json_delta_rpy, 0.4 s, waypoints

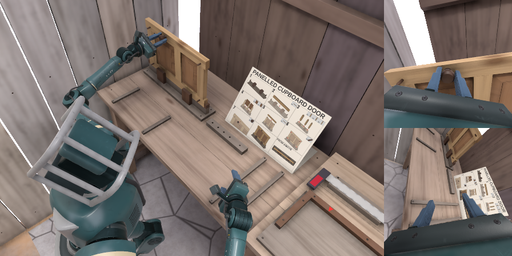R 462 10 224, 16 87 -46, 53 32 79, 67. L 348 782 324, 87 48 0, 45 -81 -37, 30. Base. Camera 206 -525 1170, 14 64 -75, 98 -21 1

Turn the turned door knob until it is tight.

{"right": {"position": {"x": 0.1, "y": 0.5, "z": 0.0}}, "left": {"position": {"x": -0.9, "y": 1.6, "z": -3.3}, "rotation": {"roll": 44.9, "pitch": 22.0, "yaw": 9.2}, "grip": 0.19}, "base": {"forward": 0.0, "left": 0.1, "turn_left": 0.0}}
